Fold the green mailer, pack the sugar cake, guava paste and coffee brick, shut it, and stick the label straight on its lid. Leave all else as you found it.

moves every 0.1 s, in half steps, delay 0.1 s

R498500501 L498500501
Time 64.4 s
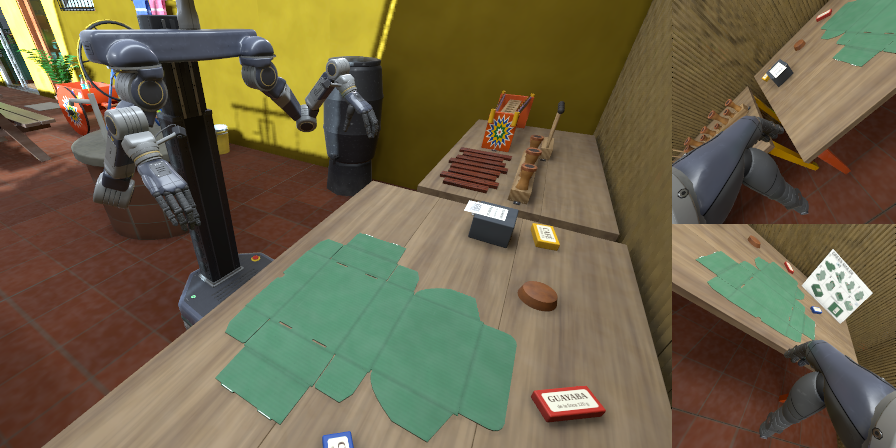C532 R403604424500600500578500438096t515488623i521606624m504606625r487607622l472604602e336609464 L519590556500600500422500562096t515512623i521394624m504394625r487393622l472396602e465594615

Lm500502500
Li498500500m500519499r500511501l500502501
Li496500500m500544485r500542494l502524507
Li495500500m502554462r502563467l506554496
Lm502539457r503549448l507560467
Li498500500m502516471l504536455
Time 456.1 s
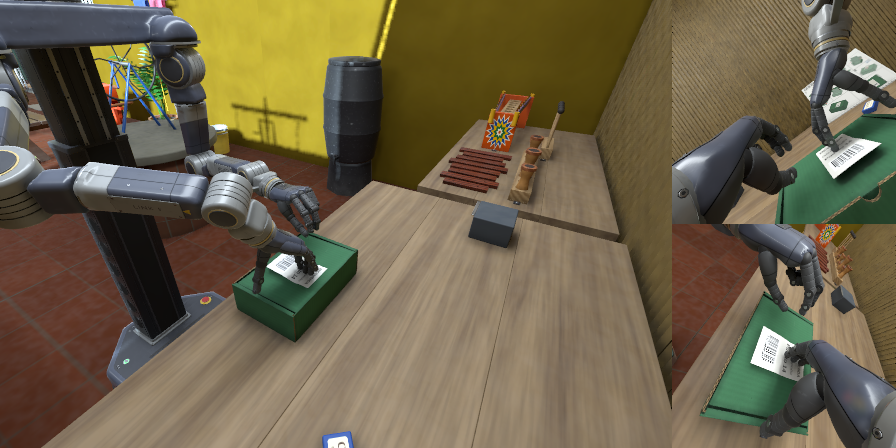C532 R470616380493599491569511571096t515488623i521606624m504606625r488607621l472604602e382554356 L483606413551571452448570549024t515473624i524434625m506434625r490460566l478461560e390606503

L534518511510512510500
L525540508508508506500
L514548507504502505500
L504544502
L500538500
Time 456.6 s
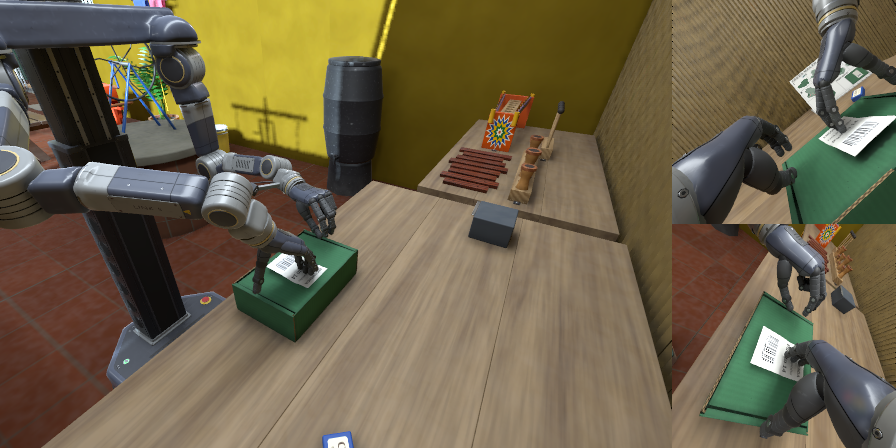C532 R470616380493599491569511571096t515488623i521606624m504606625r488607621l472604602e382554356 L491612416541579454447562559024t515473624i524434625m506434625r490460566l478461560e398605502

L500530500
L500524500
Lt499508502
R495524497495500509500 Lt499511503
Lt498513503
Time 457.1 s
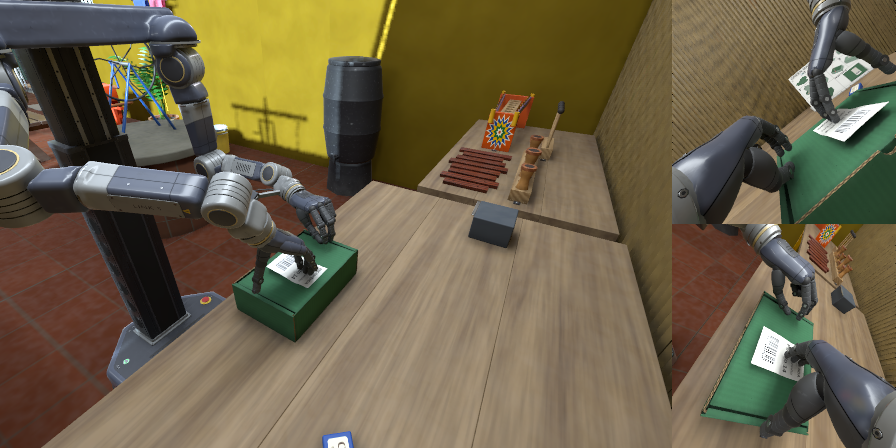C532 R470615380493599491569511571096t515488623i521606624m503607625r488607621l472604602e382554356 L490616416542578454447562558016t516465622i524434625m506434625r490460566l478461560e397605503

Lt498515503
Lt498516503
Lt498518503
Lt498519503
Rm501499501 Lt498520504
Lt497521504
Lt497522503
R494522499 Lt497523503
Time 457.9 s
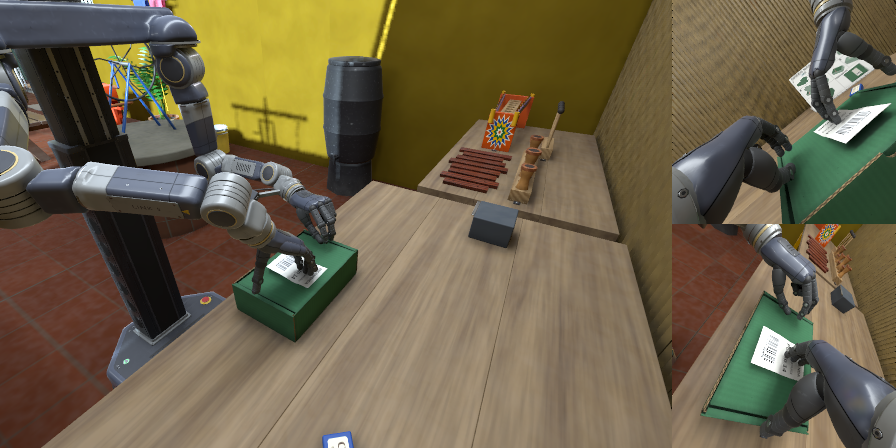C532 R470616380494599491570511571096t515488623i521606624m504607625r488607621l472604602e382554356 L491616416542578453448563558018t516467623i524434625m506434625r490460566l478461560e397605503

Rm500498502 Lt497524502
R484522505 L500522497t497525502
R465520521 Lt497526502
R451518532m503496502e476498481 Lt496526502
R444516536m504495502e476496481 Lt496526502
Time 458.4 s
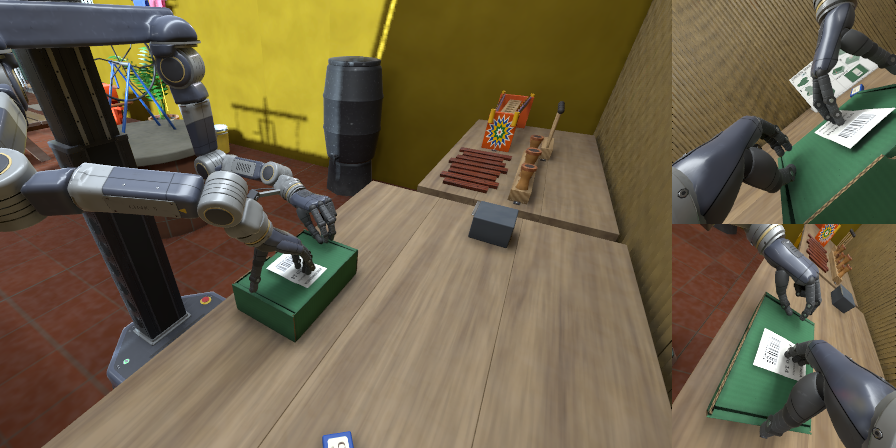C532 R467616382494599491570511570096t515488623i521606624m500609625r487607621l472604602e379554354 L491615416542578453448563558020t516469624i524434625m506434625r490460566l478461560e397605503

R456514538m504494502e487496490 Lt496527502
R477512545m505494502 Lt495528501
R502512537m505495501
R525512518m505498501 Lt495528501
R540512498m504503500 Lt495529501
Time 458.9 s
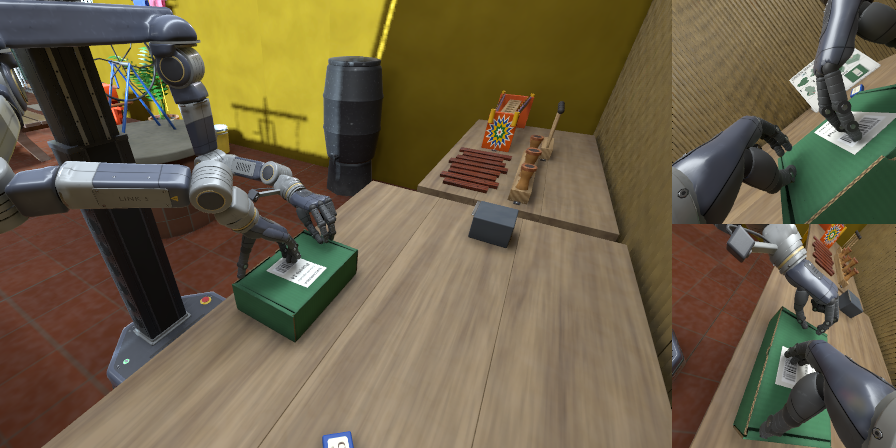C532 R460616392492599490570513570096t515488623i521606624m503600626r488607621l472604602e376554352 L491615416542578453448563557021t516470623i524434625m506434625r490460566l478461560e397605503

R549512481m501510500
R550512469m501512500
R549514465m499512500 Lt495530501
R534514459m498511499
R506514451m496509499
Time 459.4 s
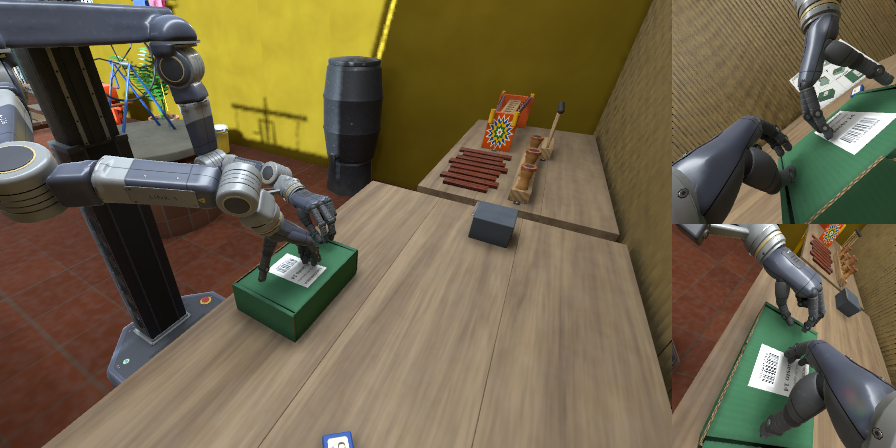C532 R472615388491599491569513571096t515488623i522606624m510602626r488607621l472604602e386553360 L491615416542578453448563557021t516470623i524434625m506434625r490460566l478461560e397605503

R484516443m495506500e489492483
R473514442m494499502e480494475 Lt495531501
R463512458m494491503
R453512490m494486504 Lt494531501
R448512512m496483504
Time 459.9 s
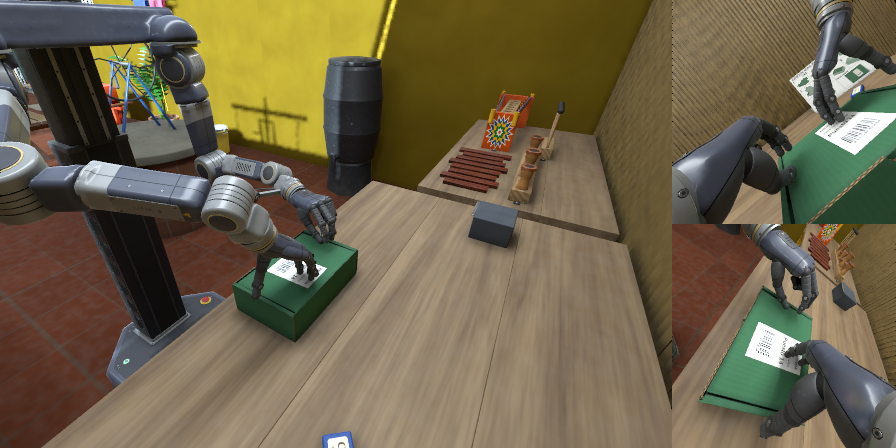C532 R469616376492599491569512571096t515488623i521606624m505620622r488607621l472604602e382553356 L491615416542578453448563557022t516470623i524434625m506434625r490460566l478461560e397605503

R445512524m499483504 Lt494531501
R445512527m501484504 Lt494531501
R444512530m501487503e468500480
R458512524m503489503
R478512511m502492502 Lt494531500
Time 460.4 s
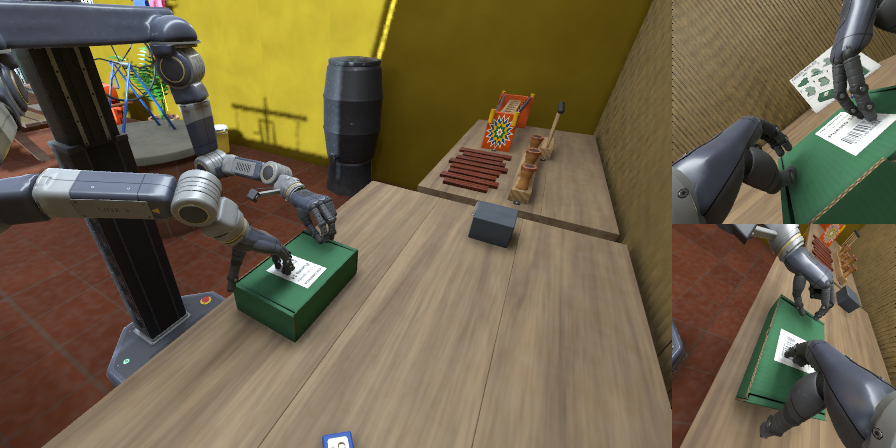C532 R456616382492599490570513571096t515488623i521606624m499605625r487606621l472604602e370555348 L491615416542578453448563557022t516471624i524434625m506434625r490460566l478461560e397605503

Rm503494502
Rm503495501
Rm503496501
Rm504497501
Rm504498501 Lt493531500
Rm505499501
Rm505500501
Rm505501501
Rm504502501
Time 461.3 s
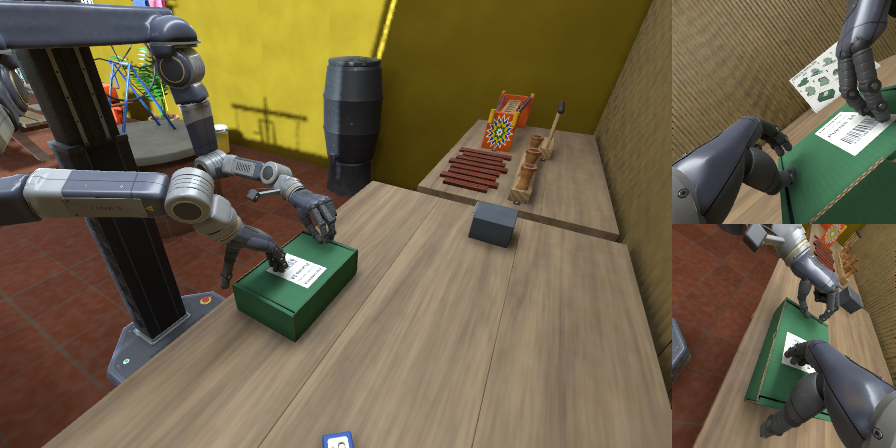C532 R454616383492599490570513570096t515488623i521606624m504602626r488607621l472604602e368555347 L491615416542578453448563557022t515471623i524434625m506434625r490460566l478461560e397605503

Lt494531501
Rm503503501
hold
R495508504m502504500 L498522501
R495490504 L498502501
R493470501m502504500 L498480504504502502500
R483452486m499501500 L494462518505504503500t496526500
